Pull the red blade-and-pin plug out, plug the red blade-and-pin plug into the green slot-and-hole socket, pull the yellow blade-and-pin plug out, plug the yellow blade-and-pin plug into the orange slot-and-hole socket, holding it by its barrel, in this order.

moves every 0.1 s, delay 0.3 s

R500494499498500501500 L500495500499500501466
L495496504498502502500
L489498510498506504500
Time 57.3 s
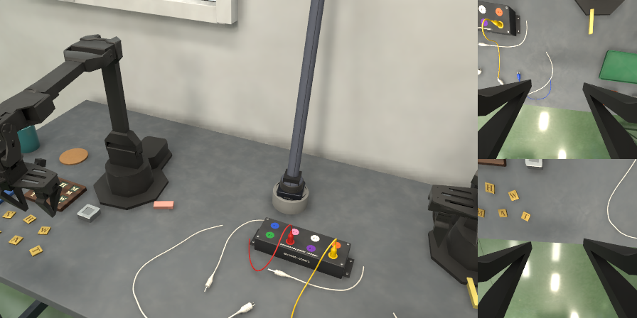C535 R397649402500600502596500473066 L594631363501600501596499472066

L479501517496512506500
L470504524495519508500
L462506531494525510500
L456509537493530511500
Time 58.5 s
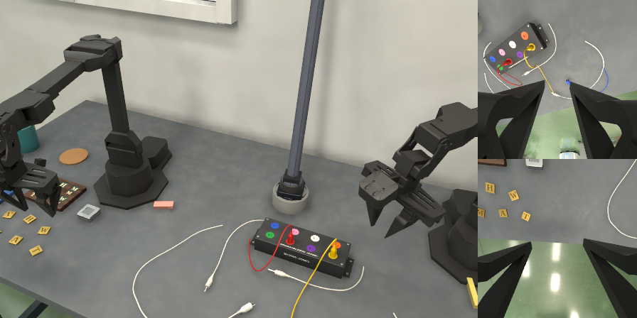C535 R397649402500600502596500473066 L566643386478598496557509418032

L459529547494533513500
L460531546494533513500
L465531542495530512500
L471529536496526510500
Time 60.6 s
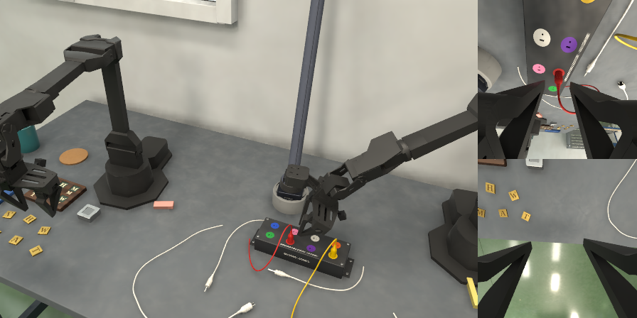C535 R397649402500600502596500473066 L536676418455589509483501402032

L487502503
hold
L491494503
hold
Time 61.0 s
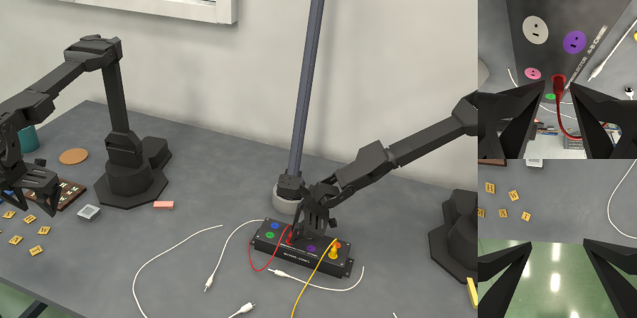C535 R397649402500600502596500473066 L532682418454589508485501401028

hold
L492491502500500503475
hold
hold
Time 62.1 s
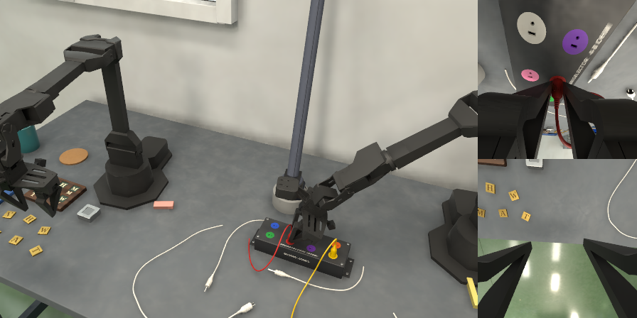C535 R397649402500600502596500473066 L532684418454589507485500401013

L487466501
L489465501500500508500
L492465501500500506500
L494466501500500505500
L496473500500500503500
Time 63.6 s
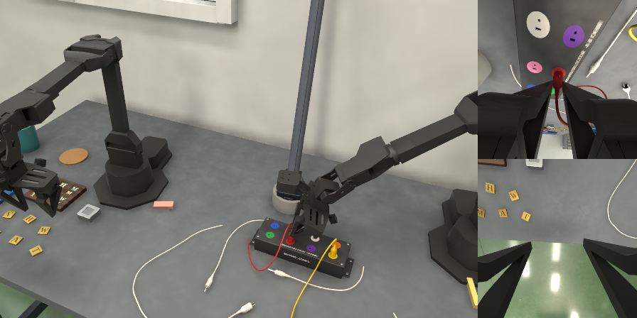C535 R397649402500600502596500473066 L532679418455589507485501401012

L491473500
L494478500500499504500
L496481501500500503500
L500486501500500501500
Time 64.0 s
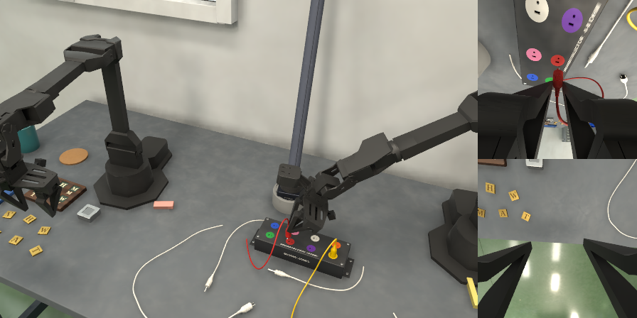C535 R397649402500600502596500473066 L530675418450586507486500401012

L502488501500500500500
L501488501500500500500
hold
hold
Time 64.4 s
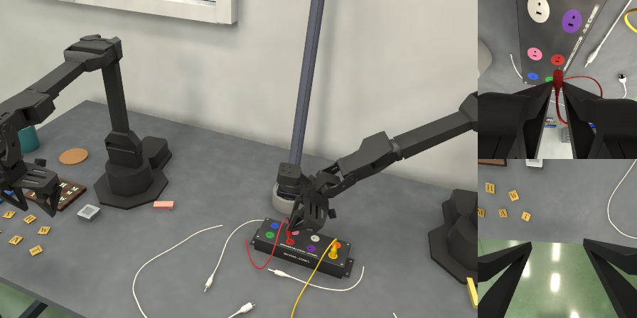C535 R397649402500600502596500473066 L531674418451587507486500401012

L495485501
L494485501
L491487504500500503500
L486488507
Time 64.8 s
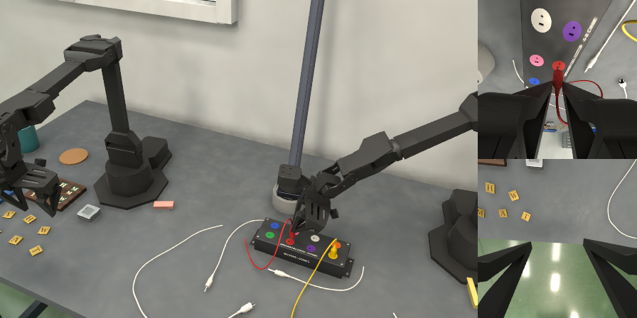C535 R397649402500600502596500473066 L532675418454589507486500401012

L477489512501501505500
L470491515502502506500
L466492515502502507500
L467493513502502508500
L472495510
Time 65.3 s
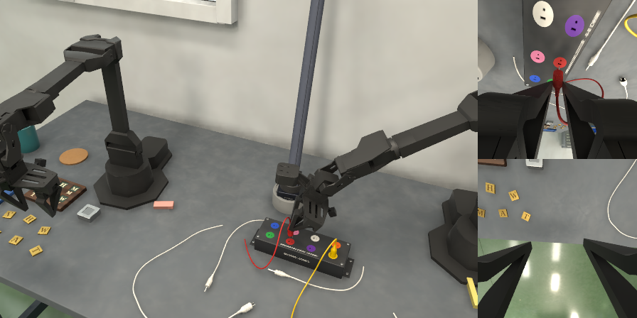C535 R397649402500600502596500473066 L530675419454589507486501401012

L478496507
L484494505501500504500
hold
L491491503
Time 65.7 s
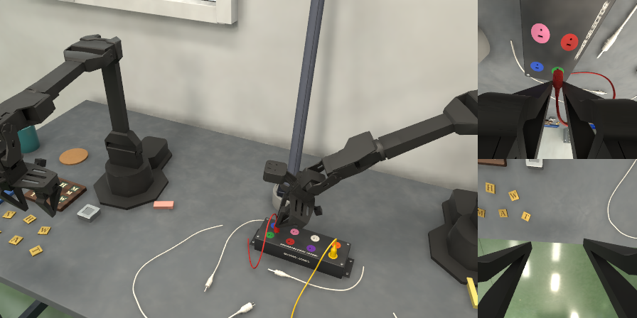C535 R397649402500600502596500473066 L523676423451586509485502401012

hold
hold
hold
hold
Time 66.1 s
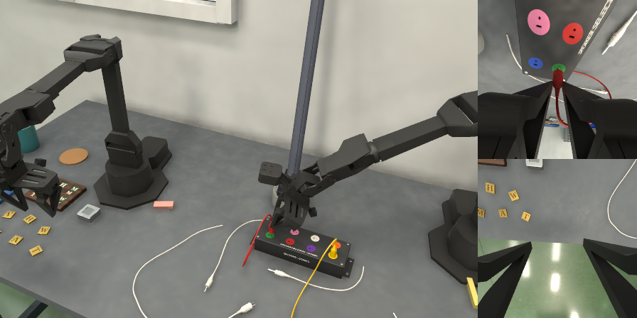C535 R397649402500600502596500473066 L520677424450586510485502401012

hold
L493490503500500503500
L492491503
L492492503
L491491503
hold
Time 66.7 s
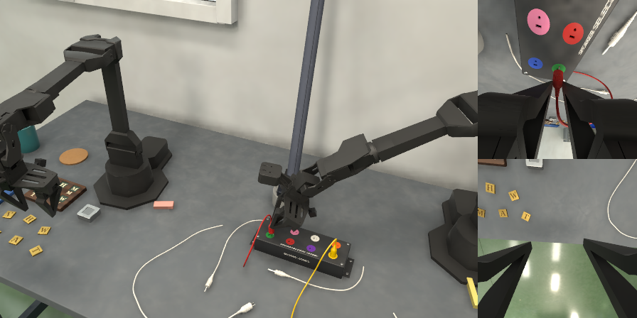C535 R397649402500600502596500473066 L520677424450586510485502401012

hold
hold
hold
L493491501
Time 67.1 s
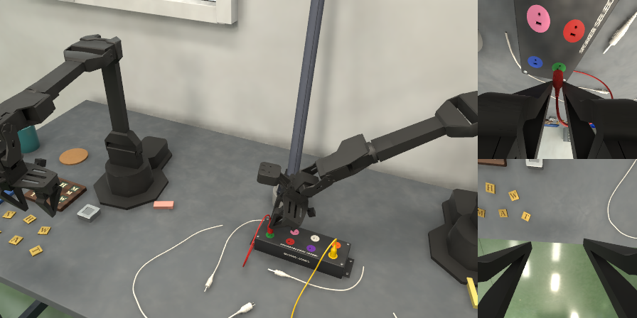C535 R397649402500600502596500473066 L520677424450586510485502401013

L494492499
L496495499500500502500
L499499500500500501500
L501503500500500500500
L502506500500500499500
L503507500
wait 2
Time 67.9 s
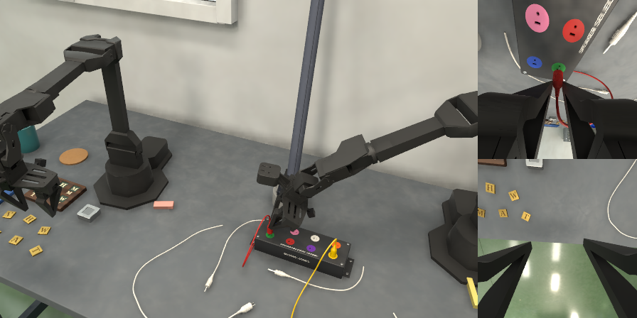C535 R397649402500600502596500473066 L520678424450586510485502401012

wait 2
L503505500
L506511500499501497500
L509518500499501495500
L512523500499501494500
L514528501499501492500
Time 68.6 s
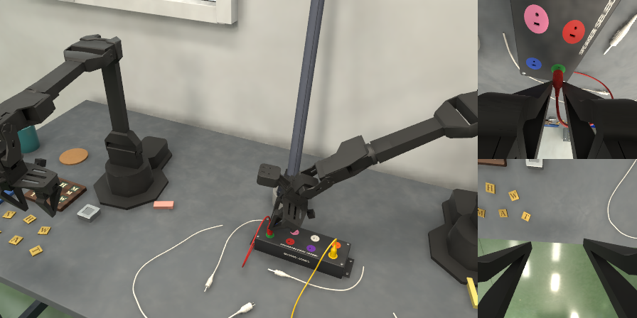C535 R397649402500600502596500473066 L520678424450586510485502401012

L516529501
L515527501500501492500
L513525501
L511522500500501494500
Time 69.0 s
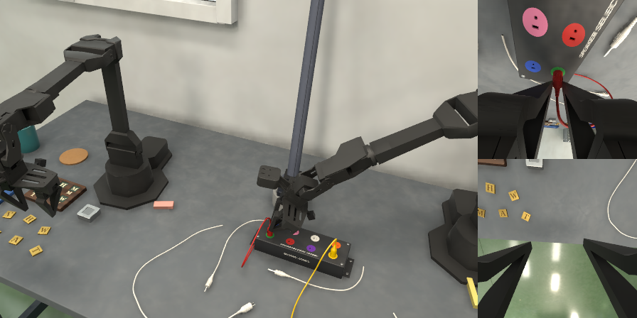C535 R397649402500600502596500473066 L520680424450586509485502401013

L507513500500501496500
L502504500500500499500
L497493499500500502500
L492484499500499504500
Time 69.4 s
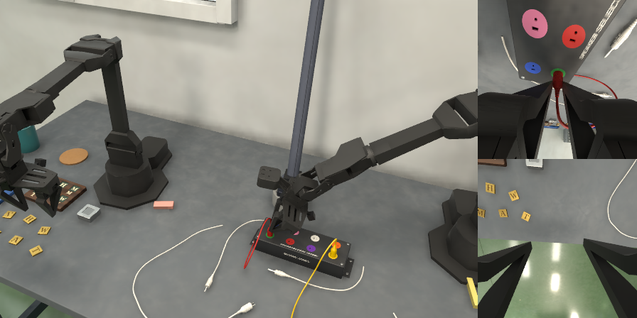C535 R397649402500600502596500473066 L520680424450586510485502401012

L491482499500499505500
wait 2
L493486499500500504510
L495489500500500503520
L495490500
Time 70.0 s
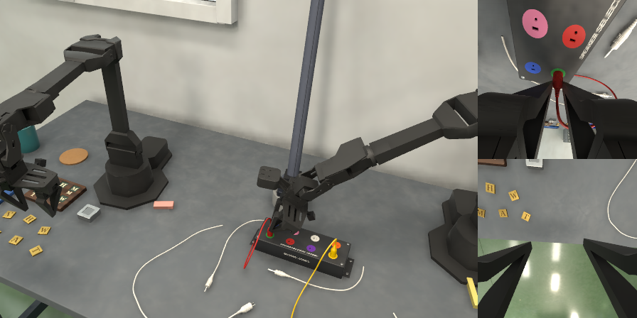C535 R397649402500600502596500473066 L520680424450586509485502401012

hold
hold
L496489500
L499485498
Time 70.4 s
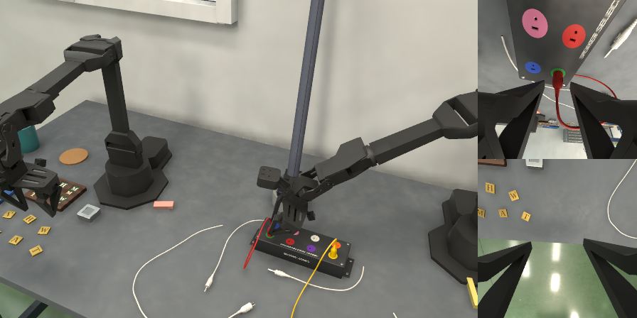C535 R397649402500600502596500473066 L520680424450586509485502401032

L505479497500499503500
L512469494
L521458490
L531452485
L542452480499498503500
L552460477499496503500
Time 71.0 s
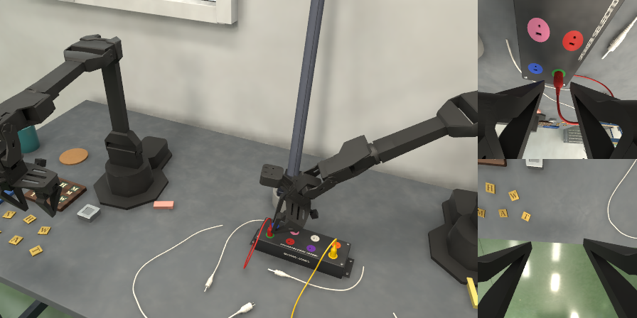C535 R397649402500600502596500473066 L522678423451586509485502401032

L558471476499495503500
L562483475499494503500
L562491474499494502500
L555496476499494502500
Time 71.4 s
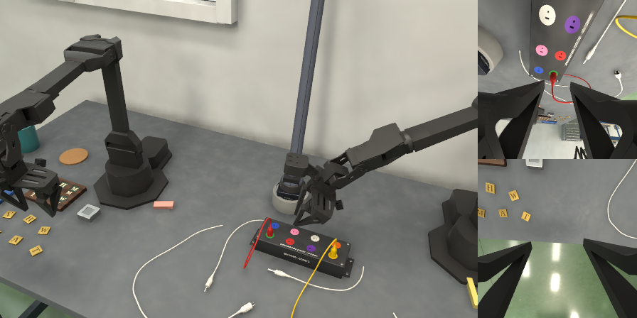C535 R397649402500600502596500473066 L536667418450586508487502401032

L545499478
L533501483500497503500
L522502487500498503500
L512503492500498502500
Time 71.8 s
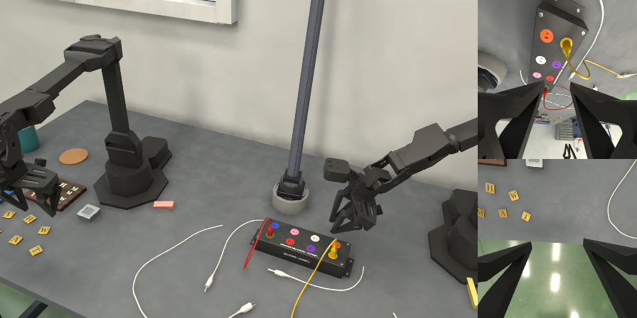C535 R397649402500600502596500473066 L554665410450586504493500400032

L505503495500499501500
hold
L499498498
L498498498500499501500
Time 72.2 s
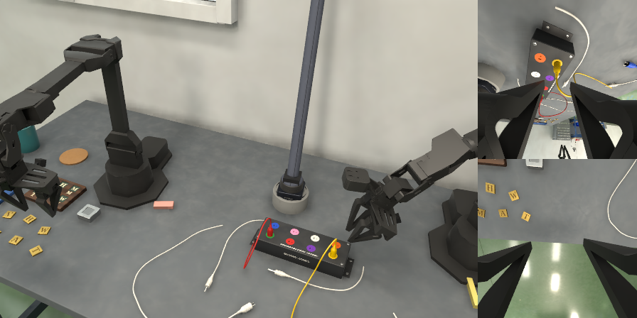C535 R397649402500600502596500473066 L562668406449586503495501400032

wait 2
L496503501500500501500
L493509503
L488518505
L483525506500501500500
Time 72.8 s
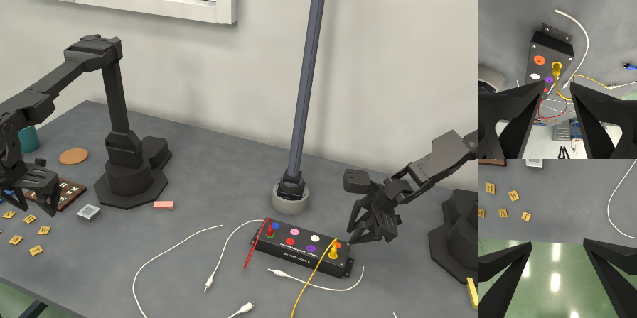C535 R397649402500600502596500473066 L562669406450586503495501400032

L479524505500501501500
L478520503
L480513501
L482506501499500503493
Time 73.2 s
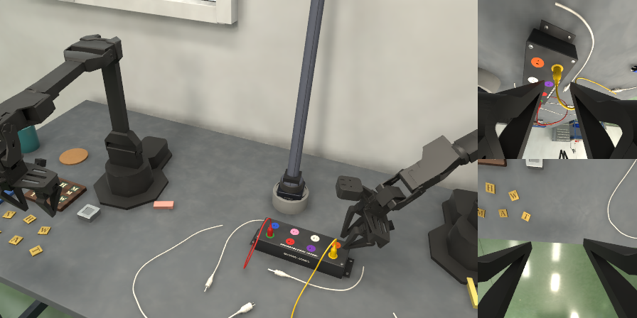C535 R397649402500600502596500473066 L559675407450587503495501400032

L486501501
L489497501
L491495500
L492494499500500503500
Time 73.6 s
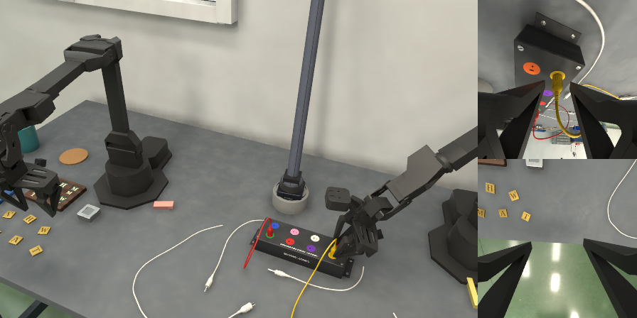C535 R397649402500600502596500473066 L555682407451587503495501400027

hold
L492493499500500503475
hold
hold
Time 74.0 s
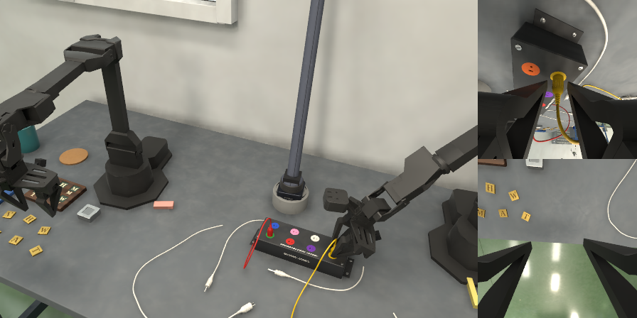C535 R397649402500600502596500473066 L555682408451587503495501400025

hold
hold
hold
hold
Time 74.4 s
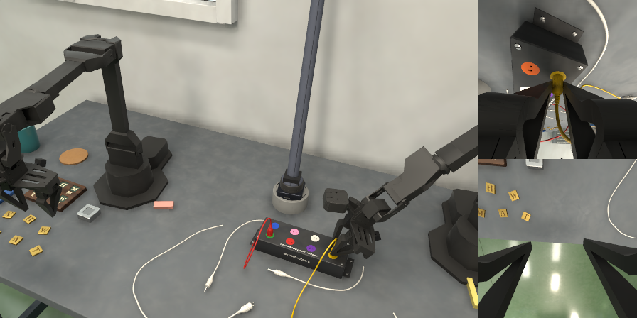C535 R397649402500600502596500473066 L554682408450587503495501400013

L488483498499500506500
L485475497499499508500
L484472496
L484470497
L485469497
